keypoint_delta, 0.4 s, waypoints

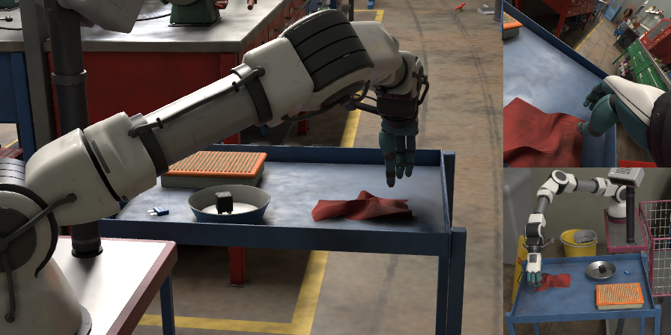R 243 524 1461, 0 100 -3, 25 3 97, 36, tips 15 22 124, 21 73 125, 4 73 125, -12 73 121. Camera 576, -1 32 95, 100 3 0

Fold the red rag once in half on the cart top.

R497502491510500503490501497t500500500i500501500m500500500r500500500
